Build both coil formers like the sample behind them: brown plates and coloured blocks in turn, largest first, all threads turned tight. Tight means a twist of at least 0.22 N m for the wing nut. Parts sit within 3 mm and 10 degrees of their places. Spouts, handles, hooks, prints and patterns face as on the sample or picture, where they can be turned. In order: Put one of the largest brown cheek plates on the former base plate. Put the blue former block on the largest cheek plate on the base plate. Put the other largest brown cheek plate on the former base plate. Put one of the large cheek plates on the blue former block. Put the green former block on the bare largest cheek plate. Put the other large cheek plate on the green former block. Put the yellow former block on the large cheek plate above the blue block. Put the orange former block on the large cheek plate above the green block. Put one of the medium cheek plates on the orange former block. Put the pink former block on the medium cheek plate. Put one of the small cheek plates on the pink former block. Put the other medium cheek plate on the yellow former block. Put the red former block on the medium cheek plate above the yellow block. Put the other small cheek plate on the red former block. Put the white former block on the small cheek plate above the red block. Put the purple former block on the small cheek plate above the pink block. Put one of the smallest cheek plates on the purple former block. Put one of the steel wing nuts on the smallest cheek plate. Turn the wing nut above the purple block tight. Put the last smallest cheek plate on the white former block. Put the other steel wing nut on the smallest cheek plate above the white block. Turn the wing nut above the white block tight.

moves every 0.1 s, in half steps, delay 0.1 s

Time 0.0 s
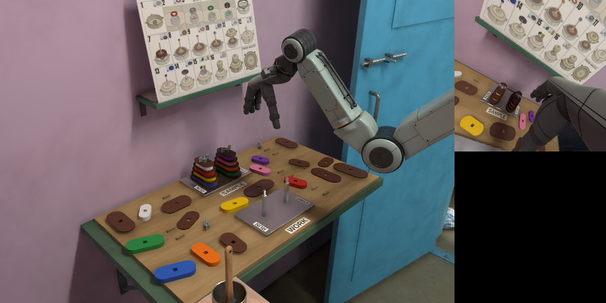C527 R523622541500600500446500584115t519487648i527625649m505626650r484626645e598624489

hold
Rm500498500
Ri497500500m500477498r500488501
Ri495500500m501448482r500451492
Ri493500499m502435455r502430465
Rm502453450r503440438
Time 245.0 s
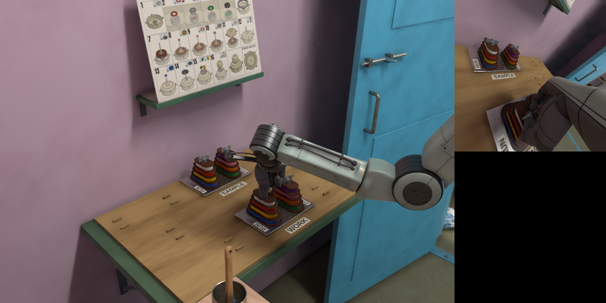C527 R524669507500600500529500596008t522537629i524575631m508552590r487548579e601624449

R500498500500536500500i500498499r500501500
R500500500499530498500t502504498i501496498m500500498r500501498
R502500499499526498500t503506498i501494498m500500496r500500496
R502500499500516500500
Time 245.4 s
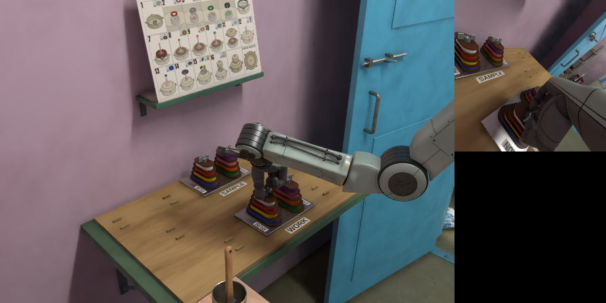C527 R524669507500600500553500585009t519536629i524575631m508553588r487549578e594619451

Rm500500496r500500496
Rm500500496r500500497
R502500499i500494497m500500496r500500497
R502500499500502500500m500500496r500501497
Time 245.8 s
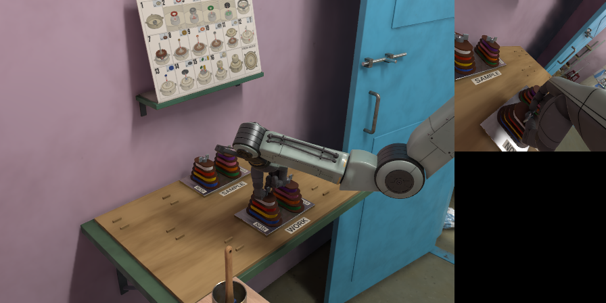C527 R524668507500600500556500583009t518536629i524575631m508553583r487548574e592618452

R502500499500512500500
R502500499499522498500m500500497r500501497
R503500498499522498500m500500497r500501497
R503500498500518500500
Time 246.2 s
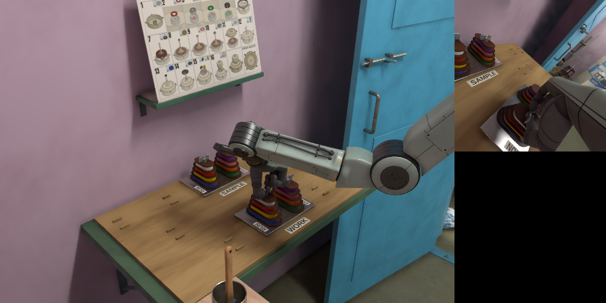C527 R524668507500600500563500577009t516536629i524575631m508553579r487550570e590616453

R505500496500512500500m500501497r500501498
hold
hold
R502498499500500500500
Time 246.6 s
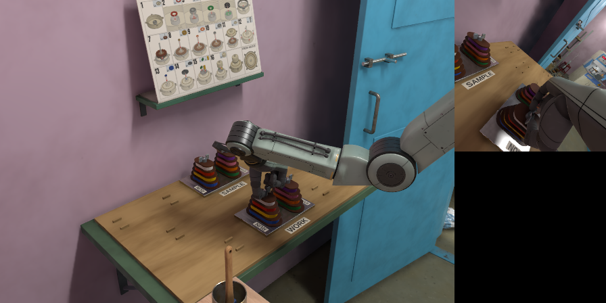C527 R524668507500600500567500574009t515536629i524575631m508554576r487551568e588615453

hold
hold
hold
R500500500500500500500
hold
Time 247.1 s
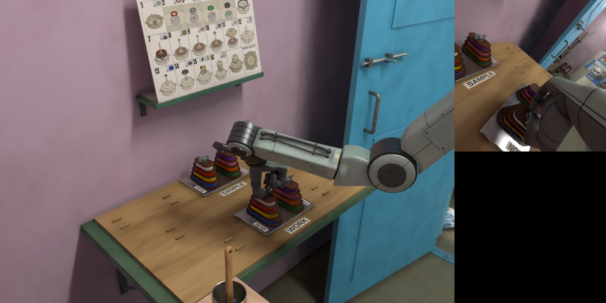C527 R524668507500600500566500575009t515536629i524575631m508554575r487551568e588615453

hold
hold
R503498498499490498500t507506498m500500501r500501500
R505498496499468498500t507504498i500497498m500499504r500500503
